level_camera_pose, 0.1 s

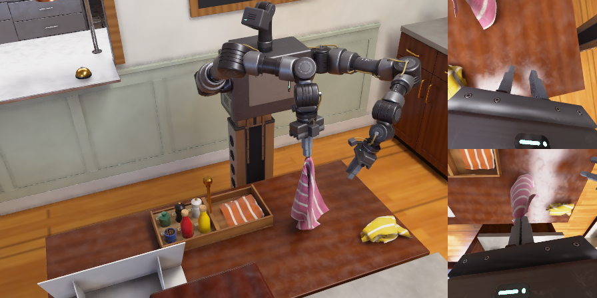R 242 921 1279, 6 99 -12, 85 2 53, 2. L 445 1139 1433, -46 89 0, 7 4 100, 32. Base. Camera 1272, -3 57 82, 100 4 0
R561730570506599488585502553002 L611785608454589500507504600032 B500500500

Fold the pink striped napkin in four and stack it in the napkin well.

R560722574505600493577501564004 L611785608448585499503503600032
